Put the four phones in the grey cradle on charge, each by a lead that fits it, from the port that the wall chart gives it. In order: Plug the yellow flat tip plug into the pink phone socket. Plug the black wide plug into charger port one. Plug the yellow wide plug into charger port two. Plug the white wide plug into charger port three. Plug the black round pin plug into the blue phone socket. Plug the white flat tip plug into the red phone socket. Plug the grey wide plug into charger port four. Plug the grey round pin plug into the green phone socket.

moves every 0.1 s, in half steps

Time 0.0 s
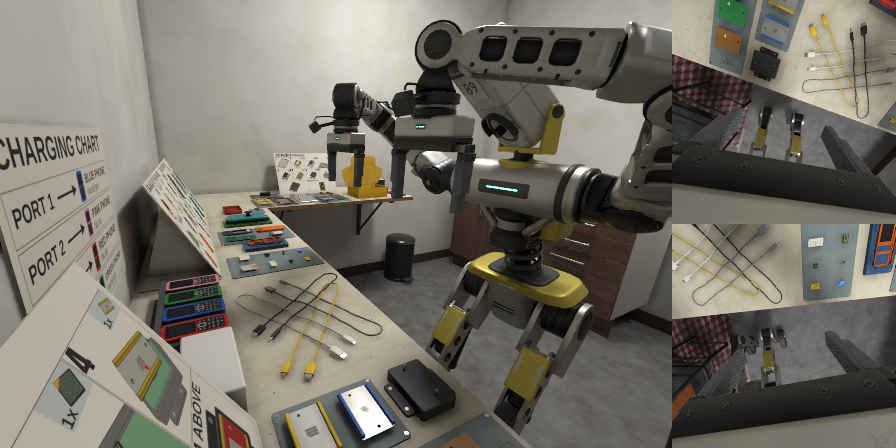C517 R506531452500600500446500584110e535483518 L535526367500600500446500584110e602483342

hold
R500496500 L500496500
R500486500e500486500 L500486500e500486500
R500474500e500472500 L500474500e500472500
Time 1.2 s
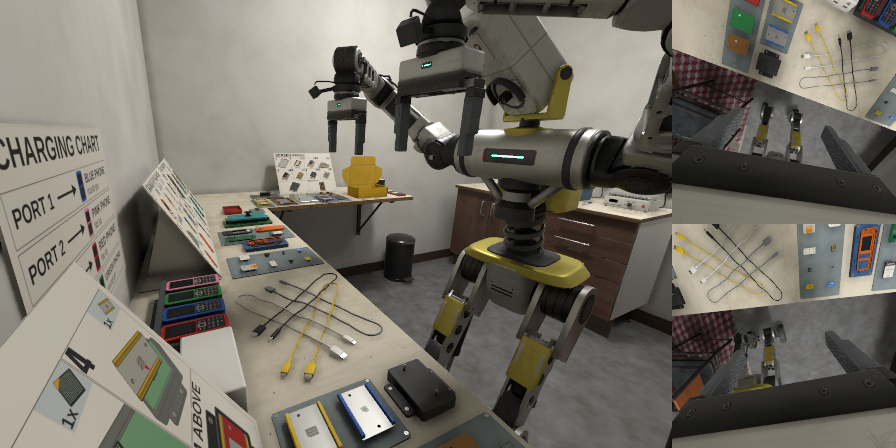C517 R506510452500600500446500584110e535464518 L535505367500600500446500584110e602464342

R500460500e500460500 L500460500e500460500
R500460500e500460500 L500460500e500460500
R500462500e500460500 L500462500e500460500
R500462500e500460500 L500462500e500460500
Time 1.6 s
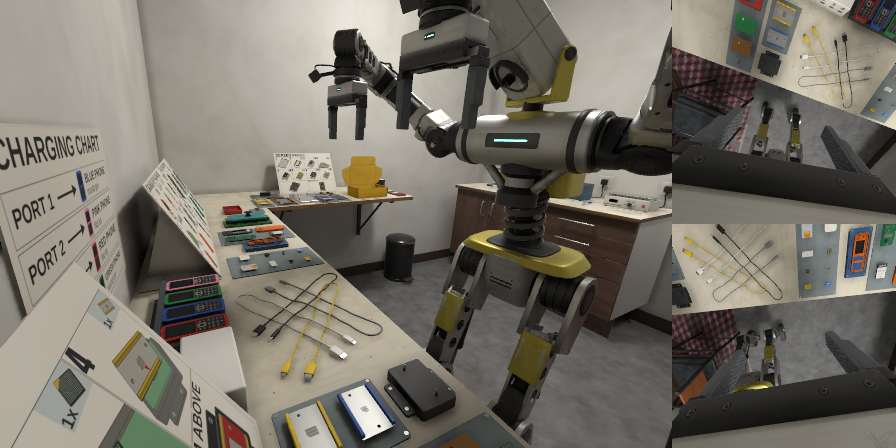C517 R506501452500600500446500584110e535455518 L535496367500600500446500584110e602456342

R500460500e500460500 L500460500e500460500
R500460500e500460500 L500460500e500460500
R500464500e499462501 L500464500e500462497
R500474500e497466503 L500474500e500466494
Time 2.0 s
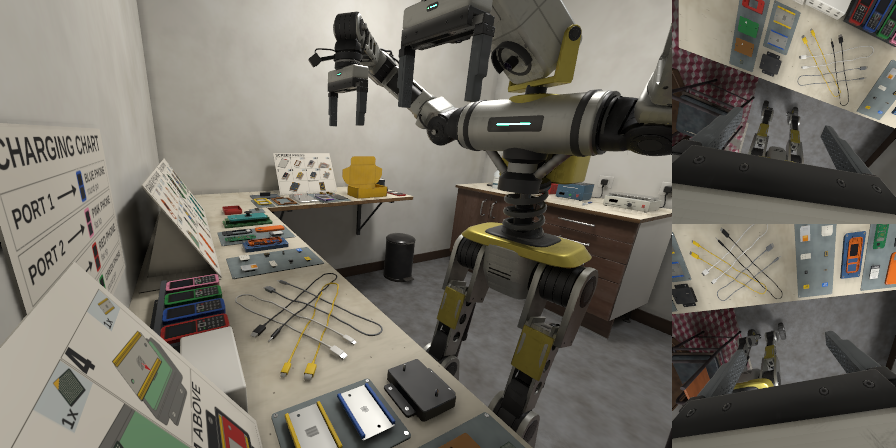C517 R506493452500600500446500584110e535447518 L535488367500600500446500584110e602447342

R500488500e497480503 L500488500e500480497
L500498500
hold
hold
hold
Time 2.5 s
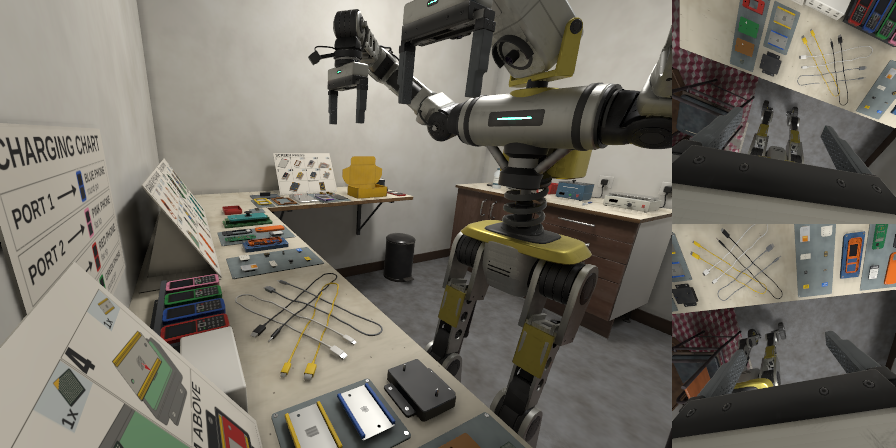C517 R506492452500600500446500584110e535444518 L535487367500600500446500584110e602445342

hold
hold
R501500496497504500500
R504502493493508496500
R508504488488512495500
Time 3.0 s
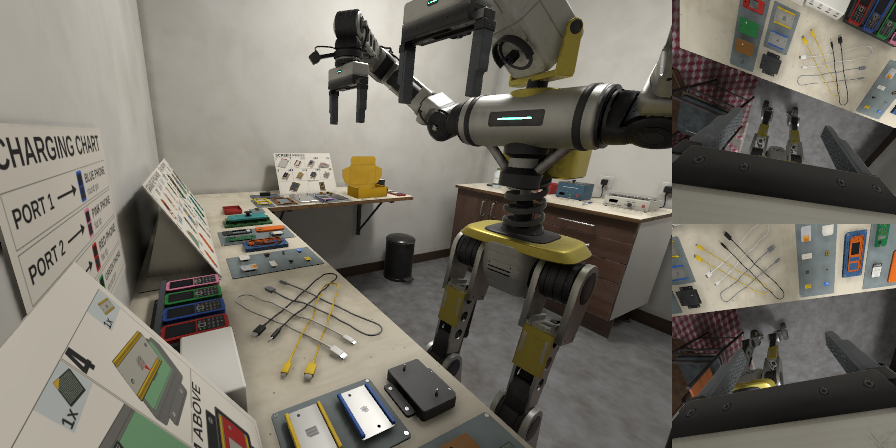C517 R507493451501600498448503586110e535445519 L535487367500600500446500584110e602444342

R510506482485516492500
R513506477480522490500
R513504471475528486500e504512517
R517502466472534480500e505512518
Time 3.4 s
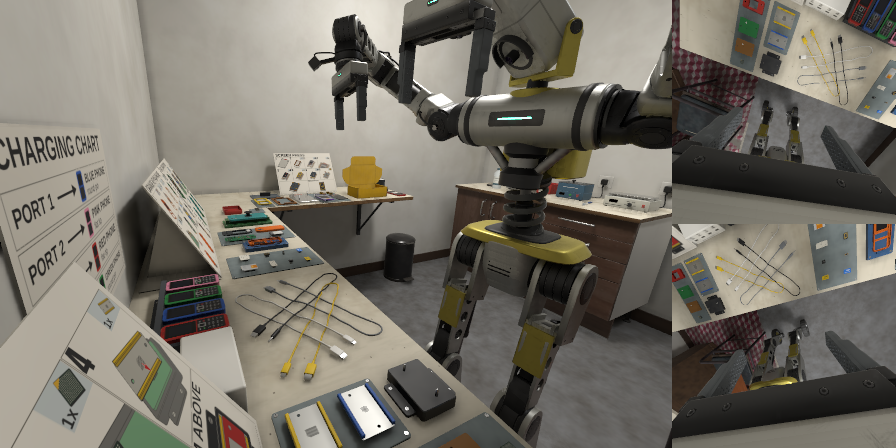C517 R509494447507598482464519591110e535447522 L535487367500600500446500584110e602444342

R519498461467540476500e504518522
R517494457466544472500e503524524
R517488454464548465500e503528524
R517480451462552458500e503532527
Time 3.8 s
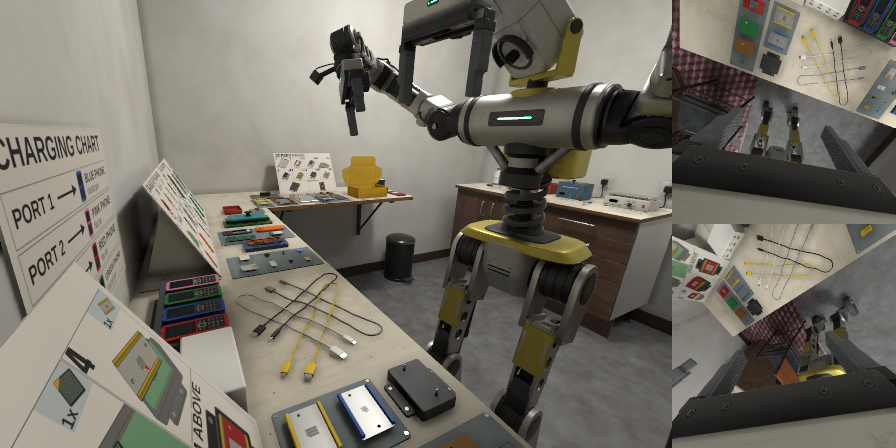C517 R513493437517588455501546589110e536452526 L535487367500600500446500584110e602445342

R514470448460554451500e503534527
R510462450459556444500e503538527
R503452452458560433500e503540527
R495446458457560425500e503544527
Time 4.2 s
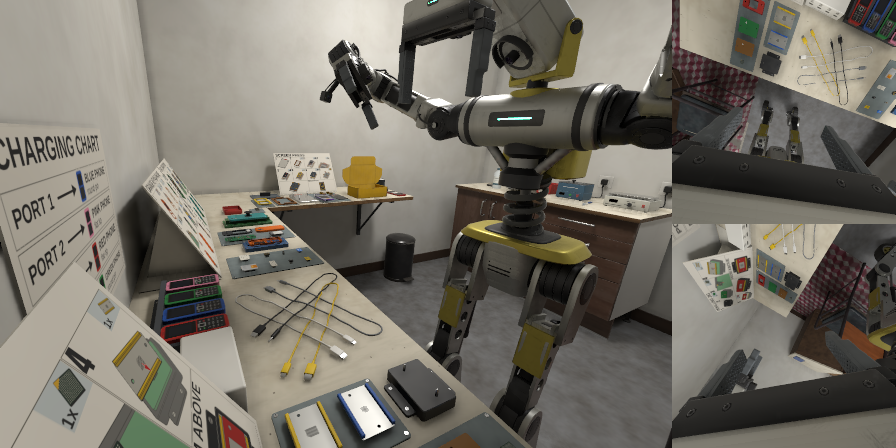C517 R515484426522560423558555560110e536459532 L535487367500600500446500584110e602444342

R485440465457558416500
R476438473458554406500
R465440482457552398500
R454444491456548391500
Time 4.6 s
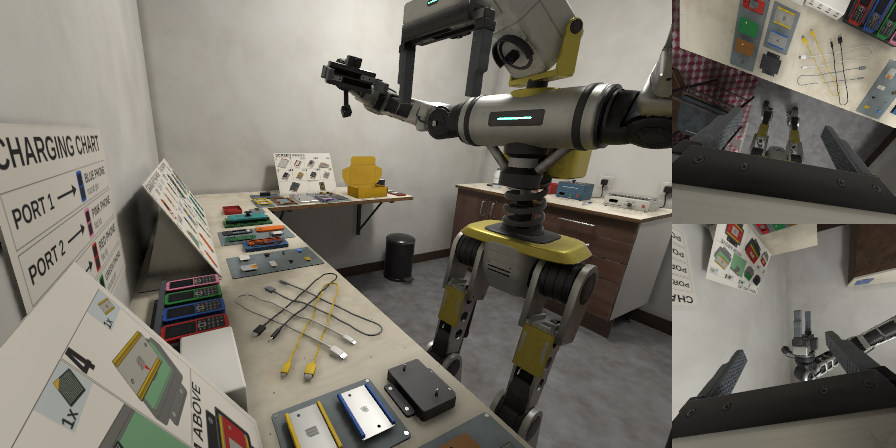C517 R510471420512519403599508514110e537470537 L535487367500600500446500584110e602444342

R445454502454542384500
R437468511455538379500
R432486517455532374500
R432506519453528372500
